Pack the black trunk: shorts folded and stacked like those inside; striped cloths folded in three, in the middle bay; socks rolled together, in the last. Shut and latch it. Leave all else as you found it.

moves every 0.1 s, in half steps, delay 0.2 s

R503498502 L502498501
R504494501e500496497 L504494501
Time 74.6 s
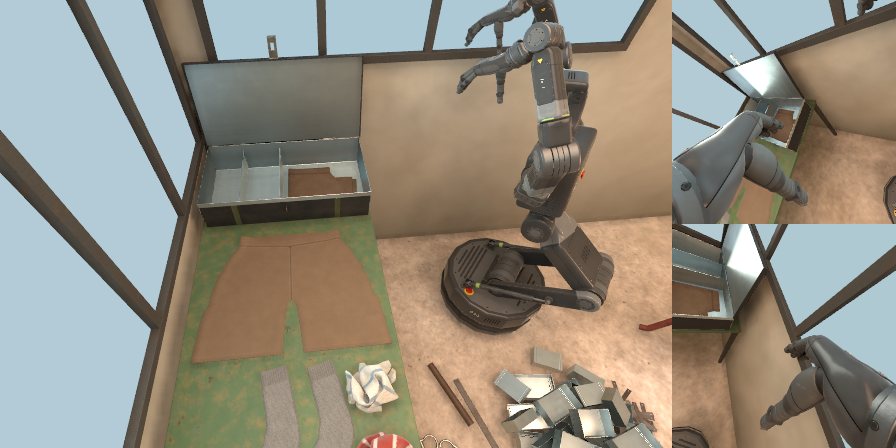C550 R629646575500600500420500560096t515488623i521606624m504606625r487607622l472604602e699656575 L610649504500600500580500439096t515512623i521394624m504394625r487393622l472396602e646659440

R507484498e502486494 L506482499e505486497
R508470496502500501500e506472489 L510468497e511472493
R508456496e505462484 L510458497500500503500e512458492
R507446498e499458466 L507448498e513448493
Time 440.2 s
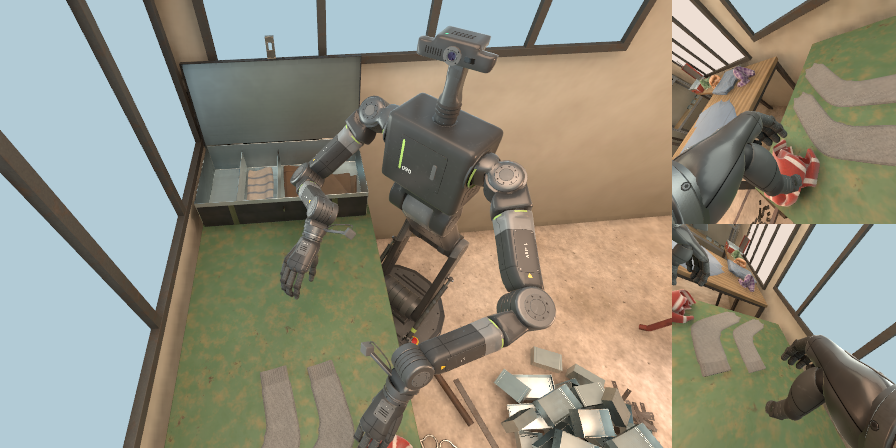C550 R476728382491595469451469418068t515505624i521588625m504588625r487589622l473588609e474723487 L520745297500600500561500579062t515492624i521415625m504415625r488414621l473412609e608694347

hold
hold
hold
hold
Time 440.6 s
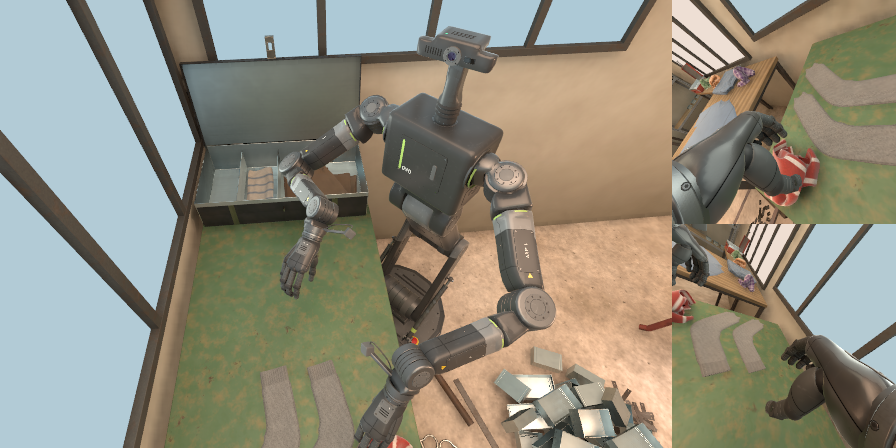C550 R476728382491595469451469418068t515505624i521588625m504588625r487589622l473588609e465712489 L521745297500600500561500579062t515492624i521415625m504415625r488414621l473412609e608694347

hold
L506498502 B500500498
L512498502500498500500 B501500496
L520496501 B502500493
R499498502 L524496499500496500500 B503500491
L530498498500494500500 B503500489
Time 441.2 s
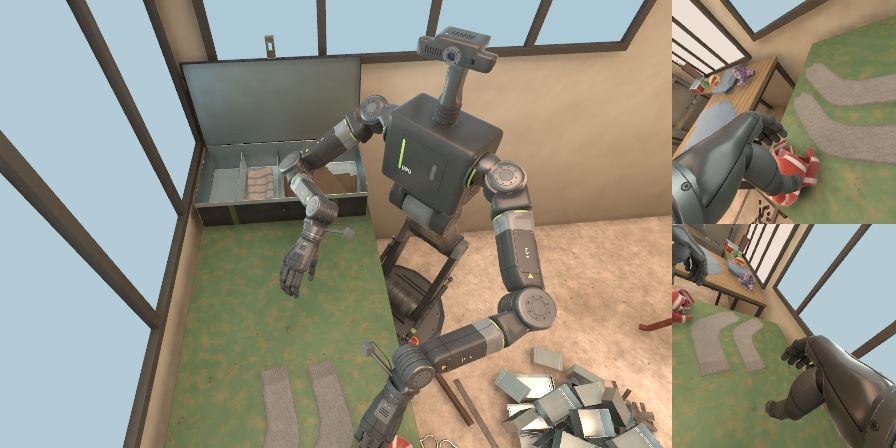C550 R475728383491595469451469419068t515505624i521588625m504588625r487589622l473588609e465713489 L521745297500600500561500579062t515492624i521415625m504415625r488414621l473412609e609694347

L535498497500494500500e531494499 B503501486
L542496498500494500500e537490499 B504501484
L548496497500494500500e541490500 B504500482
L551498497500492500500 B505500481
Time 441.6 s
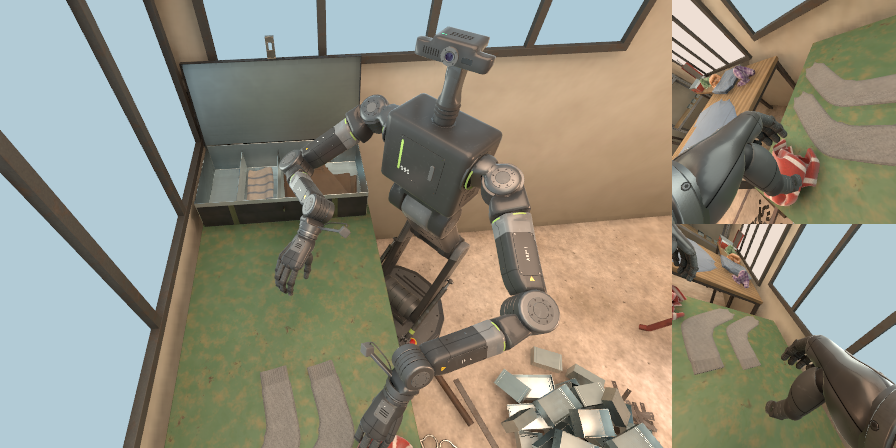C550 R471728385490595470448469420068t515505624i521588625m504588625r487589622l473588609e465713492 L520745297500600500561500579062t515492624i521415625m504415625r488414621l473412609e610693345

L555498498500492500500 B505500479
L558496498500492500500 B506501478
R500498503 L562498496500490500500 B506501477
L562498496500490500500 B506501476
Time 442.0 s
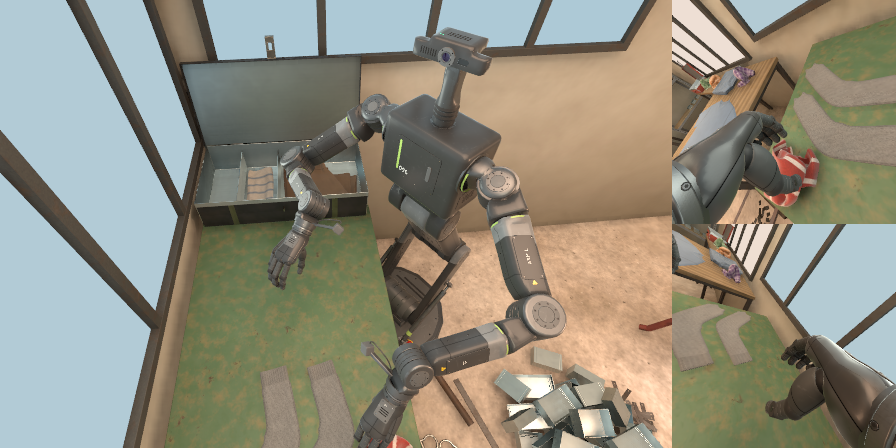C550 R465728390489595470444469423068t515505624i521588625m504588625r487589622l473588609e465712496 L520745297500600500561500579062t515492624i521415625m504415625r488414621l473412609e611691341

L566498494500490500500 B506500475
L567496497500490500500 B506500475
L565496498500490500500 B506500475
L564498497500492500500 B506501475
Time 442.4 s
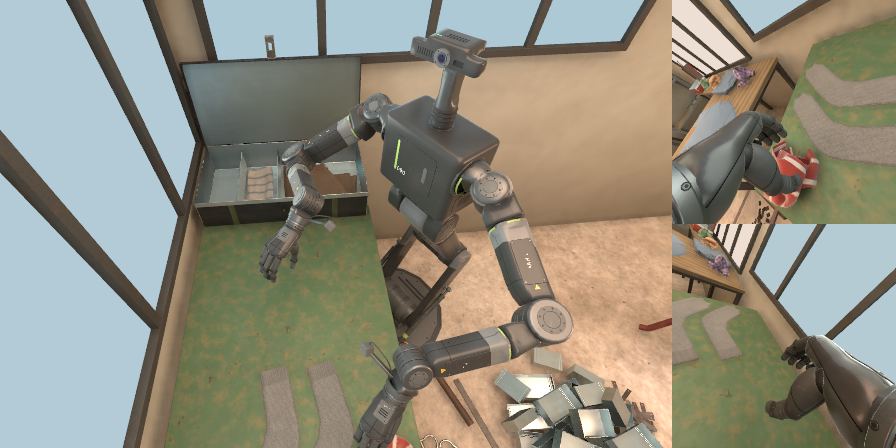C550 R459728395486595471438469428068t515505624i521588625m504588625r487589622l473588609e466712502 L520745297500600500561500579062t515492624i521415625m504415625r488414621l473412609e612689337

L563498494501492498500 B506501475
L562496493501490498500 B506501476
L559498496500490500500 B505500478
L555496498500492500500 B505500479
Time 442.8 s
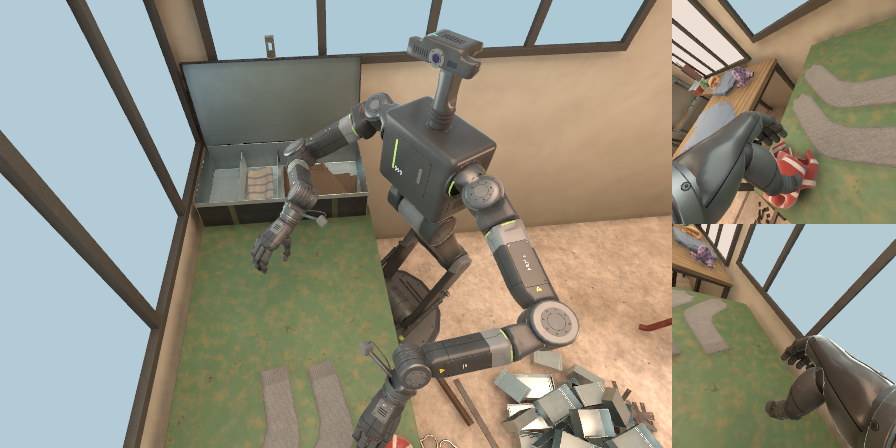C550 R452728402484595472433469432068t515505624i521588625m504588625r487589622l473588609e467712508 L519745297500600500562500579062t515492624i521415625m504415625r488414621l473412609e612685333

L552496498500492500500 B505500480
L545496498500494500500 B505501482
L541498497500494500500 B504500485
L538498497500494500500 B503500486
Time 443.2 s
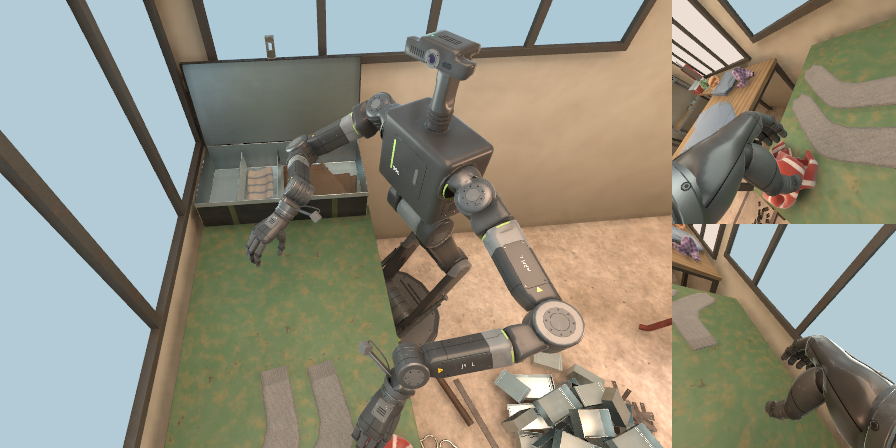C550 R447728408483595473429469436068t515505624i521588625m504588625r487589622l473588609e468712513 L519744298500600500562500579062t515492624i521415625m504415625r488414621l473412609e611680331

L534498499 B503500488
L524496501500498500500 B502501490
L518496499500498500500 B502500493
L513498500 B501500496
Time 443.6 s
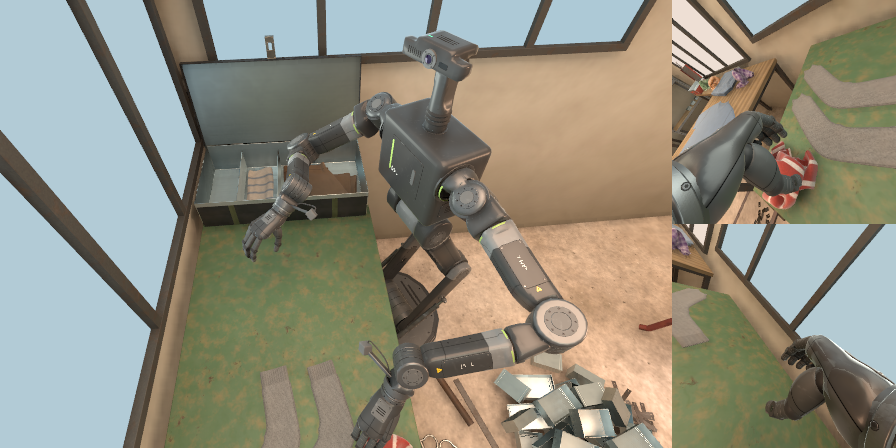C550 R444728412482595474427469439068t515505624i521588625m504588625r487589622l473588609e469712516 L519745298500600500562500578062t515492624i521415625m504415625r488414621l473412609e610676329

hold
hold
hold
L498498493500494500500t500494500i500506500m500505500r500505500l500506500
L491498483497486500500t500488500i500512500m500511500r500511500l500512500
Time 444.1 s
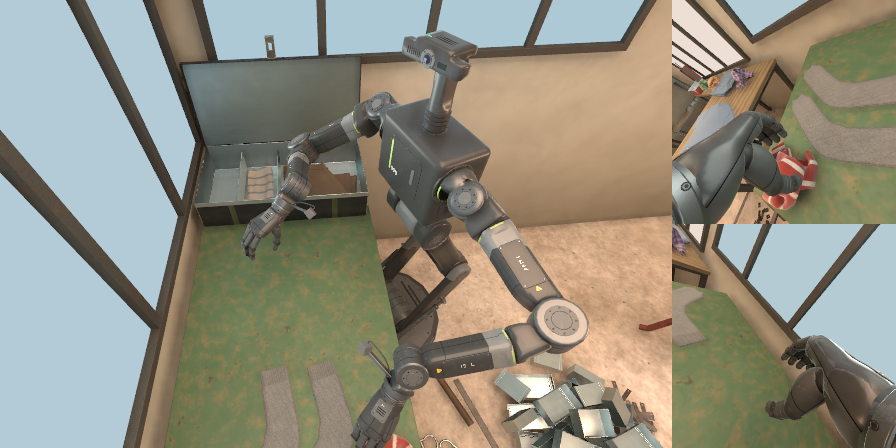C550 R443728413482595474426469440068t515505624i521588625m504588625r487589622l473588609e470712517 L519745297500600500562500578062t515492624i521415625m504415625r488414621l473412609e610675329

L485500470497476500500t500487500i500513500m500512500r500512500l500513500
L481504462496470502500t500498500i500503500m500504500r500507500l500505500
L481508459496468502500t501491499i500504500m500501500r500506500l500504500
L484510459496468502500t500501500i500501500m500502500r500502500
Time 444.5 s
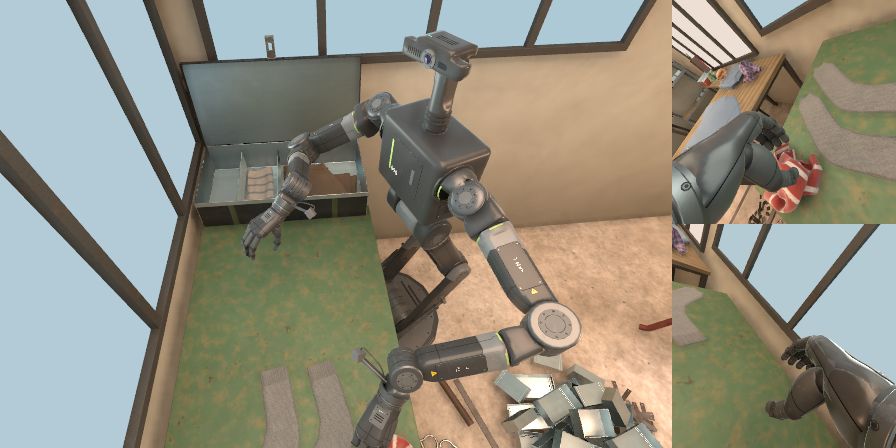C550 R444728413481595474426469440068t515505624i521588625m504588625r487589622l473588609e470712517 L517745293500600499552501585039t515480624i521427625m504426625r488425622l473425609e607677328

L486512460494466501500t500497500i500504500m500505500r500503500
L486516463494466501500t500494499i500503499m500502499
L486518463494466501500t501479495i500510498m500505499
L487520462496466502500t500501500i500499500m501500500
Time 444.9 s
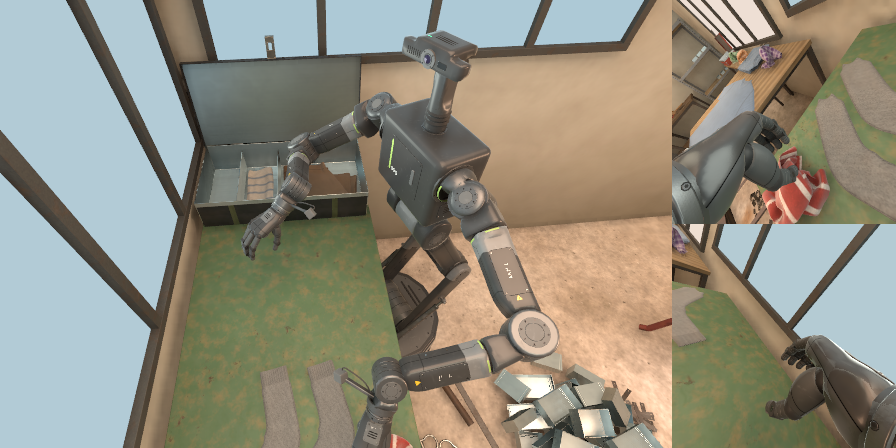C550 R443728412482595474426469440068t515505624i521588625m504588625r487589622l473588609e470712517 L513748284499600496531504595034t515478624i521429625m504429625r488429621l473427609e599684327

L489522463496466502500t500495499i500503500m500504500
L490524464496468499500t499510503i500496502m500499501
L489528466496468499500i500498501
L489534466494468501500
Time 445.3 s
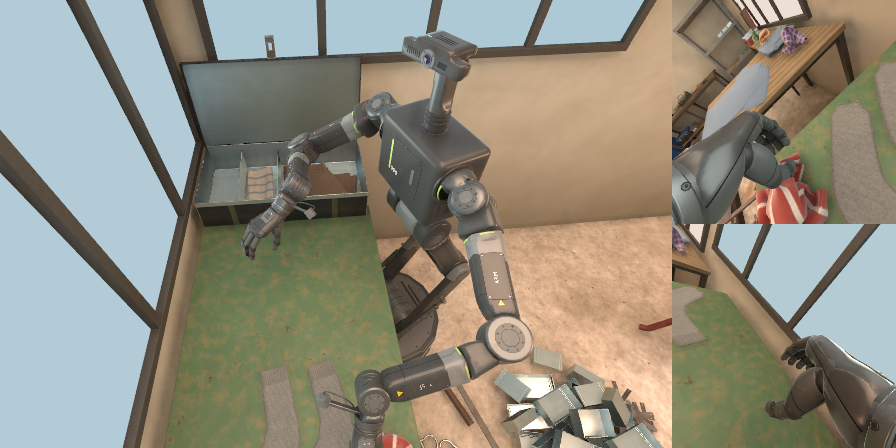C550 R443728412482595474426469440068t515505624i521588625m504588625r487589622l473588609e470712517 L511753275499600494507506600022t515469623i521433624m504432625r488430621l473427609e589690328

L492542468494466501500
L494548469496468499500
L496544476496474499500
L497532485496480499500
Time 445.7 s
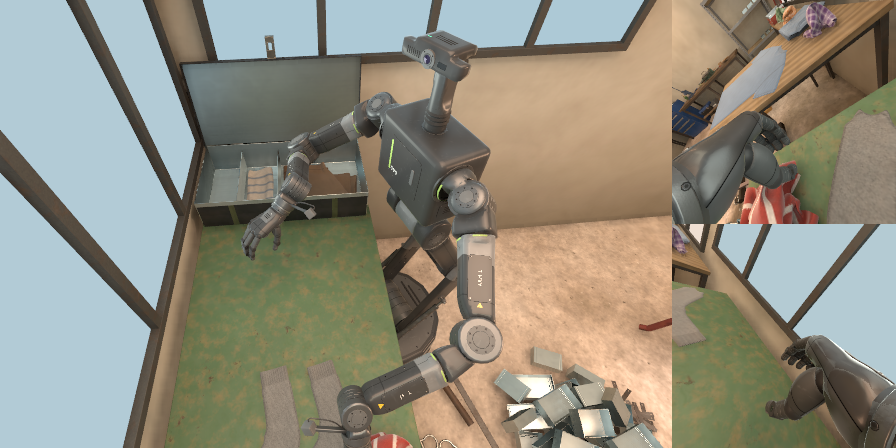C550 R443728412482595474426469440068t515505624i521588625m504588625r487589622l473588609e470712517 L509762268501600492484508598031t515476625i521430625m504430625r488430621l473427609e576697330

L501516493
hold
hold
hold
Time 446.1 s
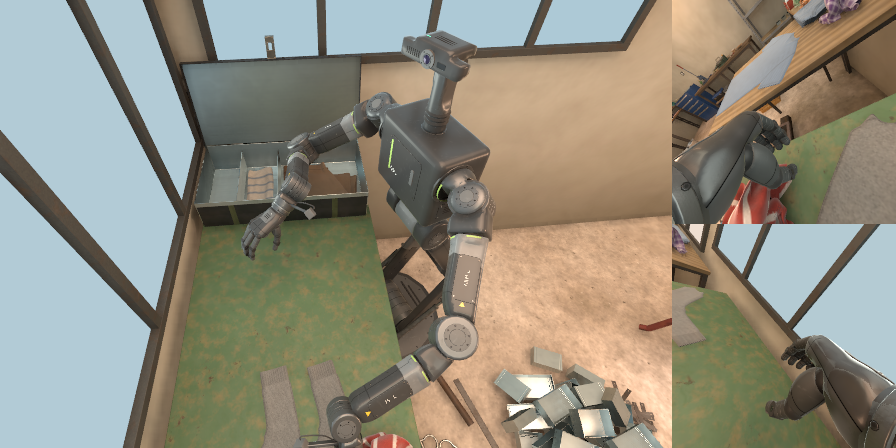C550 R443728412482595474426469440068t515505624i521588625m504588625r487589622l473588609e470712517 L508768265503599490473510596031t515476625i521430625m504430625r488430621l473427609e566701334

hold
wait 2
L499496502
hold
L499496502
